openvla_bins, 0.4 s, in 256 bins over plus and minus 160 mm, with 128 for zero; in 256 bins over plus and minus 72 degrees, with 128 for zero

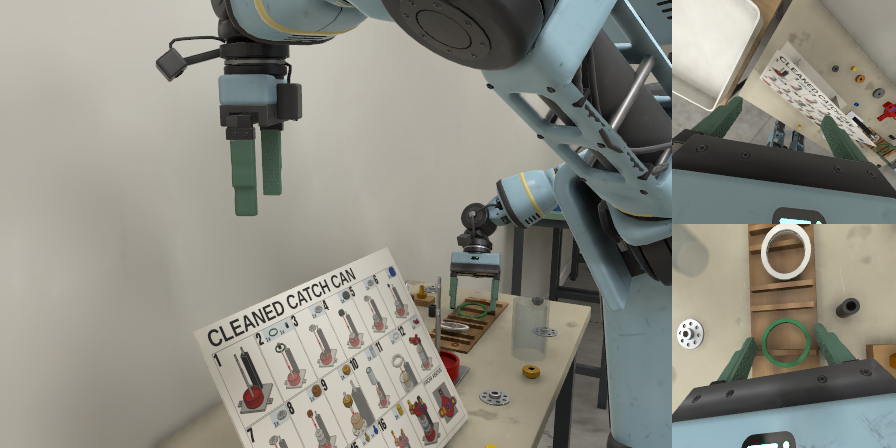R 316 188 1390, -14 94 -29, -93 -3 36, 80. L -80 -33 638, 1 98 21, 10 -21 97, 110. Base. Camera 515, -2 -98 -21

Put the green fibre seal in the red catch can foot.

128 128 128 128 128 128 148 128 128 128 128 128 128 255 128 128 128
